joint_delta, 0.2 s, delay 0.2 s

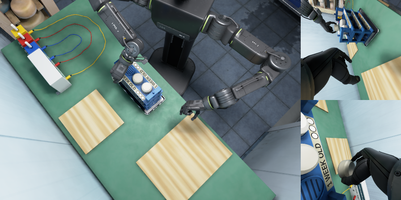R joints 137 25 -127 118 79 -74 77, 498 -131 219, 3 -40 -91, 100 5 1, 33, tips 12 7 104, 12 68 105, 5 38 54, -8 35 49, -18 35 44. L joints 111 77 -106 114 111 -42 -74, 519 259 207, 64 1 -76, 0 100 1, 30, tips 13 -10 104, 13 -68 106, 5 -37 62, -8 -34 56, -18 -32 50. Torso joints 666. Base. Camera 762 177 1123, -25 -11 -96, -45 89 1

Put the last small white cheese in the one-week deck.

R623403475581651506644485t501509500i500492500m500500500r500500500l500500500 L500498500498500500501500t500500500i500500500m500500500l500500500 B500500500
